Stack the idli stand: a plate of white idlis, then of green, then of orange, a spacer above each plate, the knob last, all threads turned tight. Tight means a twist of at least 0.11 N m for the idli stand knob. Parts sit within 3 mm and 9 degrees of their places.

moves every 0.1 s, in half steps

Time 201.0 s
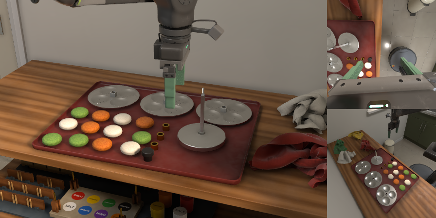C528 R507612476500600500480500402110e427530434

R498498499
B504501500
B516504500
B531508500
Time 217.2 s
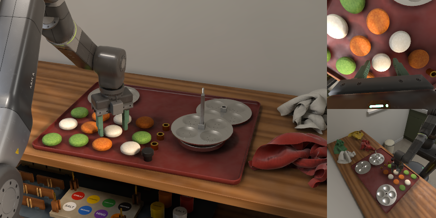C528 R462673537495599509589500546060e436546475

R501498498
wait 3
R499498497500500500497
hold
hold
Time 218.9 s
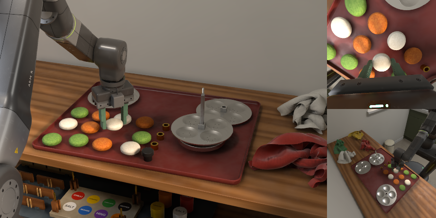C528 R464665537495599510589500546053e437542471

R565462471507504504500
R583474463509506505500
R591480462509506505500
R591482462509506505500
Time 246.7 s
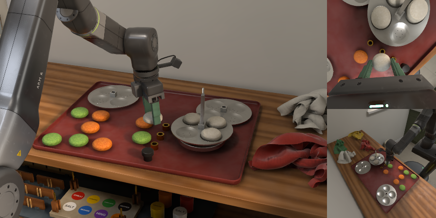C528 R495657529510599504540500408052e446541467

R600498470500490500500
R593504470500492500500
R582510474501494498500
R560520482501496498500
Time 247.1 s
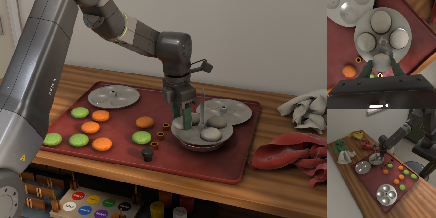C528 R515659523509599505545500411052e458545466

R527528492
R506524497
R499510497
hold
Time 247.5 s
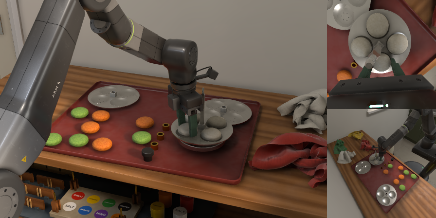C528 R517663523509599505546500411052e461548467

hold
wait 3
R496498500
hold
hold
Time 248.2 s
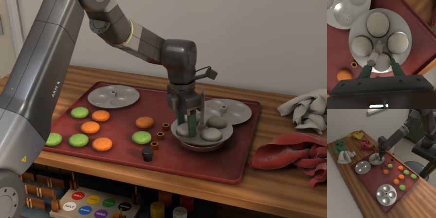C528 R517663523510599505546500411052e461548468

hold
R499500497
R499504497498498499511
hold
hold
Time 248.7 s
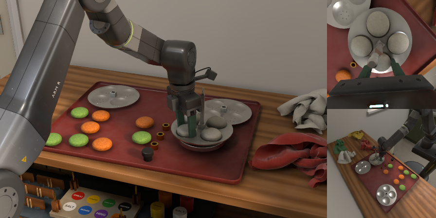C528 R517664523510599504546499411058e461548468

hold
R498496499
R498486499
R495476502501504498497
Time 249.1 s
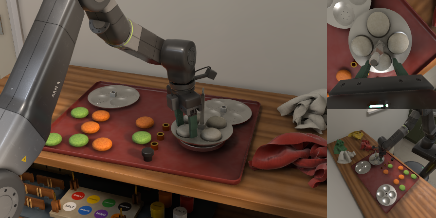C528 R517663523510599504546499411063e460547468

R485470510505516491500
R475470525507528483500
R468478539509538475500
R465490549508544468500
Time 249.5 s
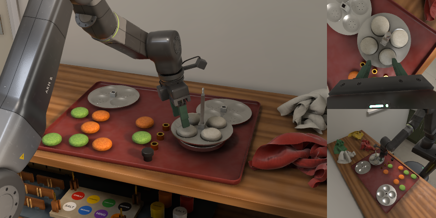C528 R512657529523597506528499404060e453544468

R465506552508546464497
R468520551505544462500
R474528545501540464497
R479530539501536469500
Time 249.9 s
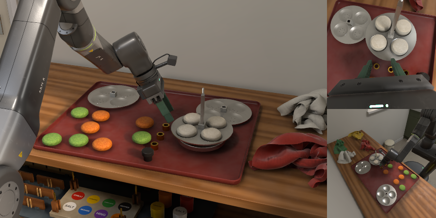C528 R505661540549587496495498400054e444552479

R487528525501524478497
R493522512500512487500
R499512502501506494497
hold
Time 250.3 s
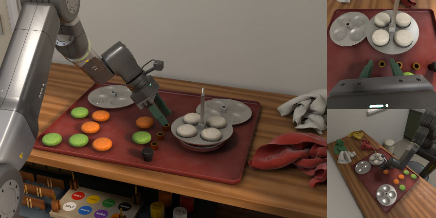C528 R503666544558581490482500402048e441559486

R499498497500500500497
R499498497
R501498498502500501497
R501500498502500501491
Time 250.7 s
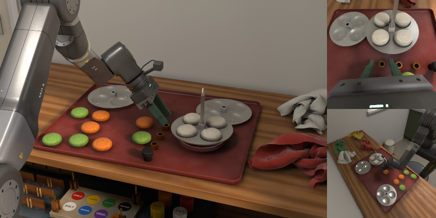C528 R503666544558581490482500402042e441559486

R501508498499500502500
R499520497
R501526498
R499528497
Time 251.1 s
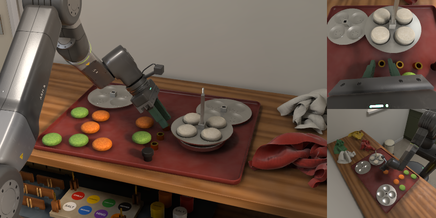C528 R503670544558581489482499402036e442562487

R499520497
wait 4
R501500498
hold
hold
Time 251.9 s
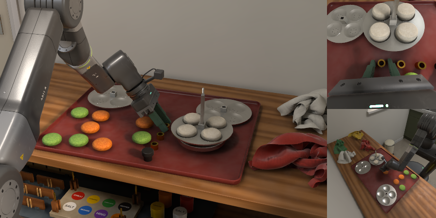C528 R503673544557581489482499402036e442563488

R501498498502500501464
hold
R501498498500500500500
hold
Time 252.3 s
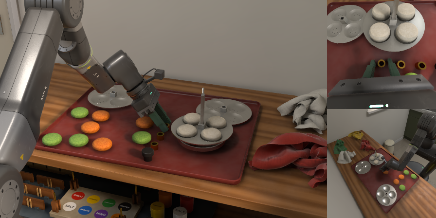C528 R503673544557581490482500402028e442563488

hold
hold
hold
R499490497
R499476497
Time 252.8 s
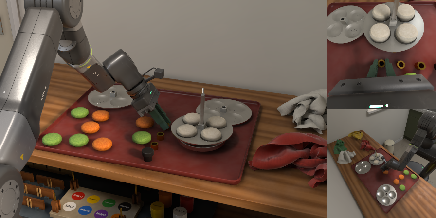C528 R503671544557581490482500402021e442563488

R505452496
R514430491
R524416485
R534412480
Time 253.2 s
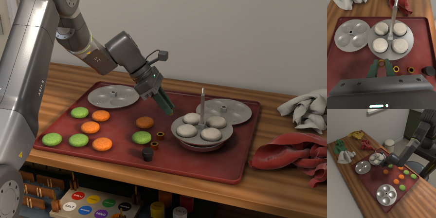C528 R507656542557581490483500402021e442555482

R543412475499500502500
R545412474
R545414472
R544416469
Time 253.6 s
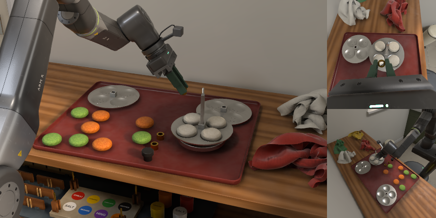C528 R517636536556582490483499401021e445546473

R550428466
R557444462
R549470467501500498500
R533496477
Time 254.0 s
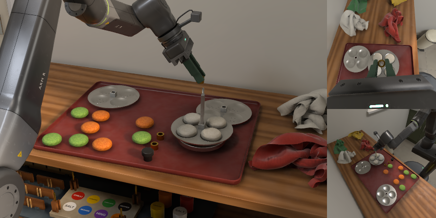C528 R527627529557582490483500401021e449541465

R516508488
hold
R499500497
hold
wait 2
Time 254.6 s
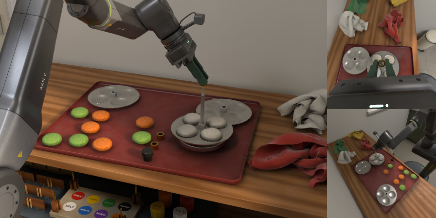C528 R529628528557582490483500401021e450541465

R499510497
R499522497
R501528498
R501532498
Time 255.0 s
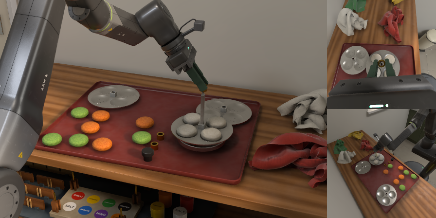C528 R529633528557582490483500402021e451542467

R499536497
R498544499
R499558497
R501570498
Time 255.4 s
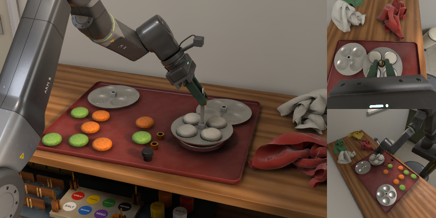C528 R529645528557581490483500402021e452546470

R501572498
R498564499
R498546499
R499528497
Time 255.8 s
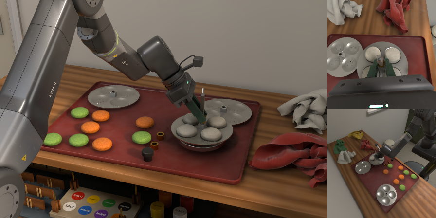C528 R529658529557581490483500402021e455552475

R499512497
hold
hold
R498498499500500500515
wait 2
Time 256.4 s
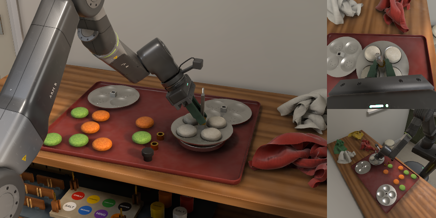C528 R529659529557581490483500402021e456553476

hold
hold
hold
R495494497
R488482498
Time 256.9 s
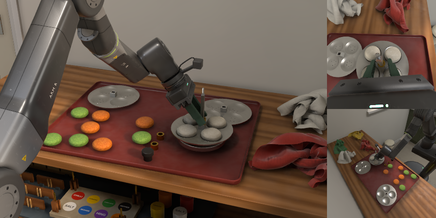C528 R528658528557581490483500402036e455553476

R473476508501498507500
R455478524503494520500
R461482543504482527500
R484484564501464523500
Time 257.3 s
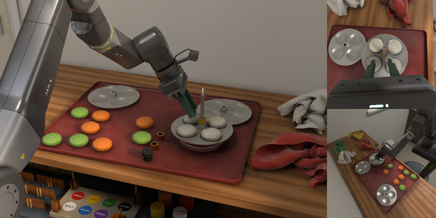C528 R521654534547588495490500401036e452550474

R512486575500450516500
R534492573501442512500
R547496564500438509500
R553500558498438508500
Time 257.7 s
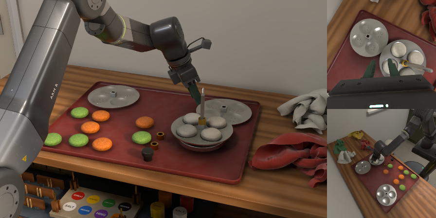C528 R527652550536592512531500405036e457555477

R553502553497438505500
R553506549498438504500
R553508544499438502500
R551512541501438498500
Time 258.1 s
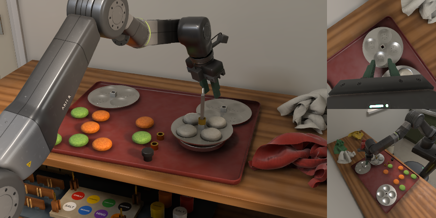C528 R539654562524594525571500430036e468568481

R547516534505440496500
R541520529510442494500
R531524519512454495500
R516524509509472496500
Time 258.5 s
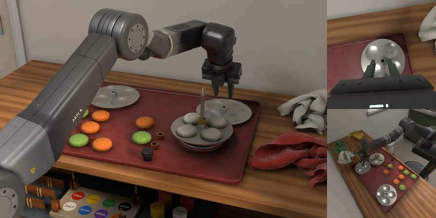C528 R548659568514591538593500464036e477579482

R505518503504488497500
R500506500501496498500
hold
hold
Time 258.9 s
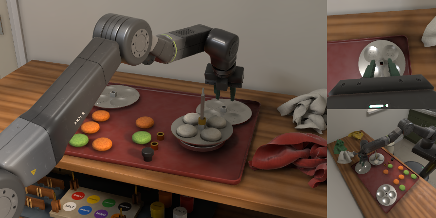C528 R549661569513591540595500470036e478581483

R497498496
hold
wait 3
R496498498
hold
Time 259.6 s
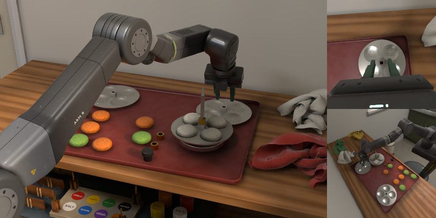C528 R549661569513591540595500470036e478581482

hold
hold
R496514498
R497532496
R497540496
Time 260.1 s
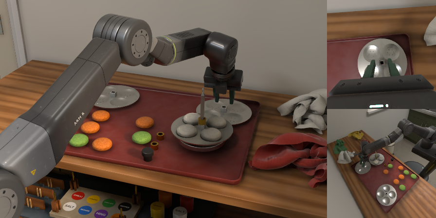C528 R549665569513591540595500470036e478582483

R499536497
R498520499
hold
hold
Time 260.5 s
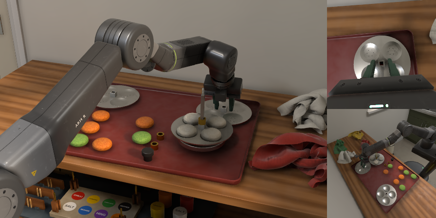C528 R549670569513591540595500470036e479584484

R498498499500500500464
hold
hold
hold
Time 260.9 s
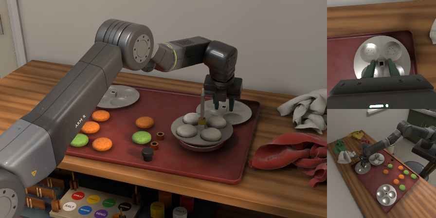C528 R549670569513591540595500470032e479585484

hold
hold
R499494497
R500482500
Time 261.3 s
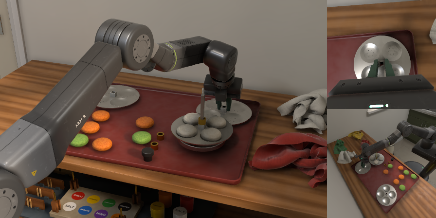C528 R549670569513591540595500470018e479585484

R502464505
R502448508
R502440508
R500440500499500502500
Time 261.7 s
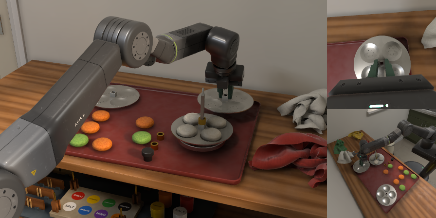C528 R550659571513591540595500470018e478583483

R493444487496500503500
R485434469492500502500
R476420455489500503500
R472414446487500502500
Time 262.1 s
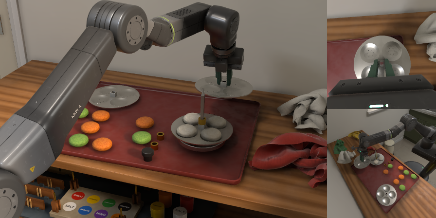C528 R546644564511593534595500470018e476573480

R469418443486500504500
R468426442491500504500
R467436439495500502500
R464446435500500500500
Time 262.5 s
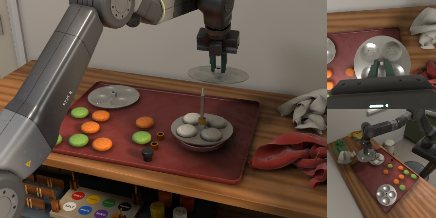C528 R540629551509595529595500470018e470557471

R462458432504500500500
R457468424510500498500
R456476422514500496500
R461486434514500496500
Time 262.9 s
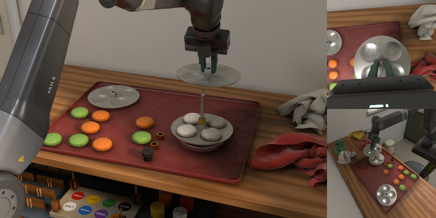C528 R531623535511592537595500470018e461538455

R472498451509500496500
R484508471505502498500
R491512486
hold
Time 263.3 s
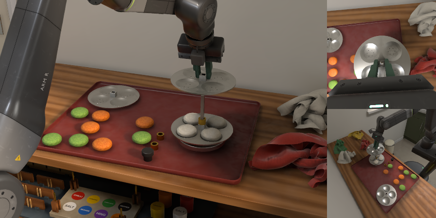C528 R528625529513591540595501469018e457533449

R499500497
hold
hold
R498510499501498498500
R498524499
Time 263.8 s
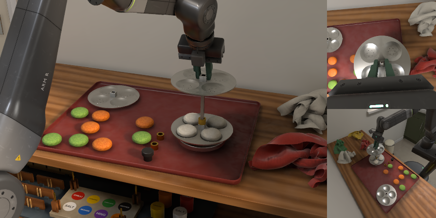C528 R528626529513591540595500470018e457533449

R500534500
R498540499
R499548497
R499556497
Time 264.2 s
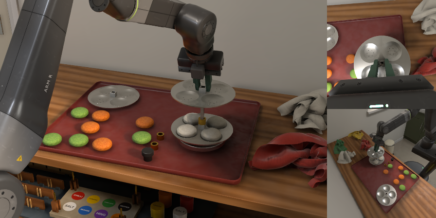C528 R528635530513590541595500470018e460536452

R499568497
R499572497
R499556497
R497534496
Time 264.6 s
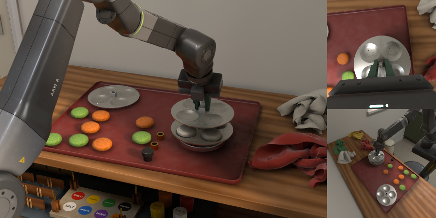C528 R528650530513590541595500470018e464541457

R497514496
hold
hold
R498500499500498500518
hold
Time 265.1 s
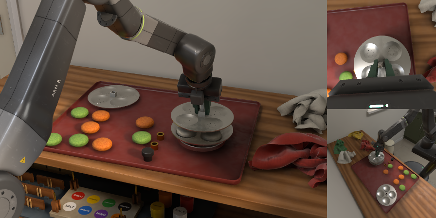C528 R528652530513590541596500470018e464542458

hold
hold
hold
R499496497
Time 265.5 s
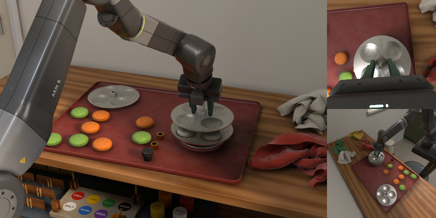C528 R528652530513590541596500471036e464542458

R498488492500502500500
R495474484
R481466467497504501511
R461468442495508502500
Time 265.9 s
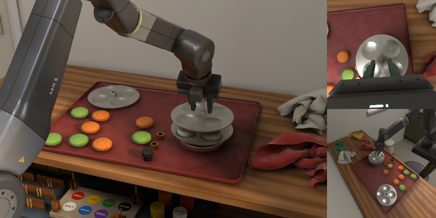C528 R526648526513591540595500469036e462538454

R436478434495502502527
R415492438495490502500
R402504450495480502536
R394512461493476501500
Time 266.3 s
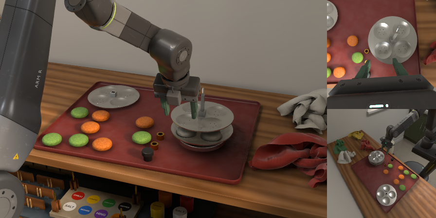C528 R509646513510592537597500474072e451529445

R391518475490474502507
R389522491489470503500
R391522505487468502506
R392522515488468501500
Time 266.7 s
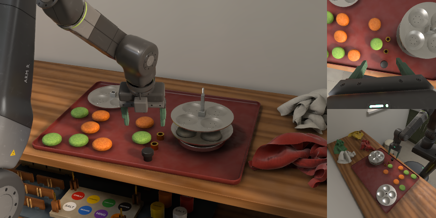C528 R485651511502595530600499496085e442526445

R393524522488466501504
R395524526487466500500
R398524529487468500505
R399526532488468498500
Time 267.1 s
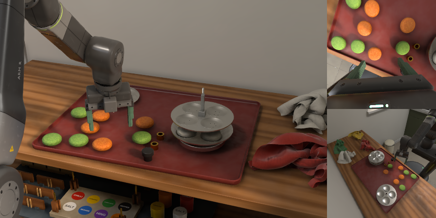C528 R461656517496598520598499522094e433528452

R403528532488466498500
R408528532488468496500
R427530527490476497500
R453530516494484499500
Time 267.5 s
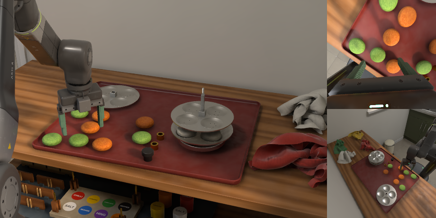C528 R441663524496599510590499543094e424533462

R479522505498492499500
R496508500
hold
hold
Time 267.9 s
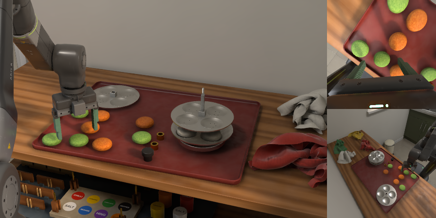C528 R439666525496600509589499546094e423535464

hold
hold
R503500499
R504500500
hold
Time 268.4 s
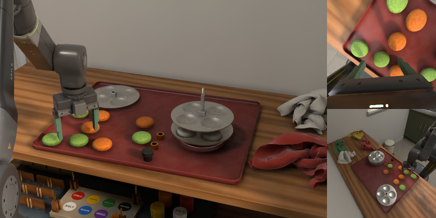C528 R439666525496599509589499546094e423535464

hold
hold
R499512497
R499526497499500502466
R501530498
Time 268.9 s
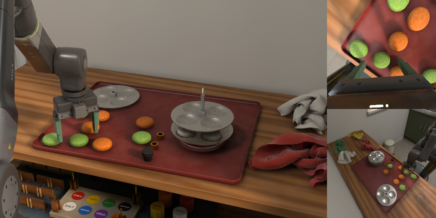C528 R439669525495600509589500546094e423537466

R501526498502500501500
R499514497
hold
R502500496
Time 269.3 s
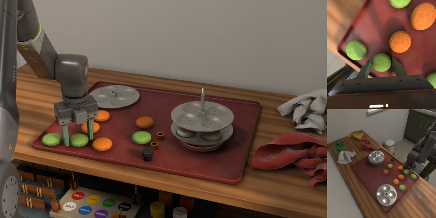C528 R439673525495599509589500546060e423538469

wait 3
R501498498500500500497
R501498498500500500496
hold
hold
